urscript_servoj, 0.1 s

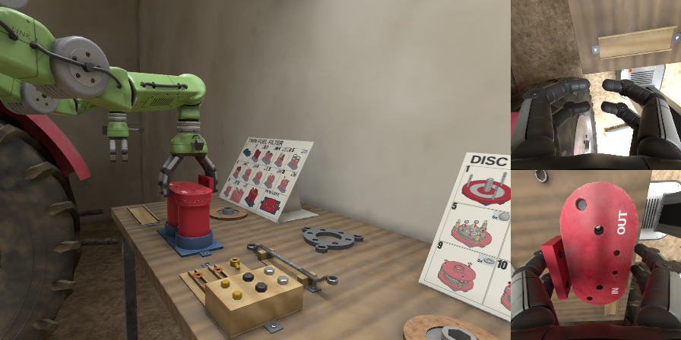R joints -30 -4 67 32 140 118 -9, 482 33 943, -1 -1 -100, -100 1 1, 115, tips 19 -66 147, 18 65 147, -18 65 147, -18 -66 147. L joints 40 -26 76 55 49 -133 90, 375 444 970, 0 0 -100, -15 -99 0, 15, tips 19 15 131, 18 -16 131, -18 -15 131, -18 16 131. Torso joints 825. Base. Camera 195 -734 1109, 54 83 -14, 84 -54 2
servoj([-0.5211, -0.0628, 1.1727, 0.5620, 2.4414, 2.0682, -0.1657]) # right
rq_move(22) # right
set_thumb([0.019, -0.066, 0.147]) # right
set_index([0.018, 0.065, 0.147]) # right
set_middle([-0.018, 0.065, 0.147]) # right
set_ring([-0.018, -0.066, 0.147]) # right
servoj([0.6981, -0.4529, 1.3261, 0.9582, 0.8522, -2.3147, 1.5693]) # left
rq_move(225) # left
set_thumb([0.019, 0.015, 0.131]) # left
set_index([0.018, -0.016, 0.131]) # left
set_middle([-0.018, -0.015, 0.131]) # left
set_ring([-0.018, 0.016, 0.131]) # left
set_torso([0.825])
set_base([0.000, 0.000, 0.0000])

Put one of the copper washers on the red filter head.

servoj([-0.5209, -0.0617, 1.1726, 0.5613, 2.4409, 2.0685, -0.1660]) # right
rq_move(8) # right
set_thumb([0.018, -0.069, 0.147]) # right
set_index([0.018, 0.069, 0.147]) # right
set_middle([-0.018, 0.070, 0.147]) # right
set_ring([-0.018, -0.069, 0.147]) # right
rq_move(224) # left
set_thumb([0.019, 0.016, 0.131]) # left
set_base([0.000, 0.000, -0.0002])
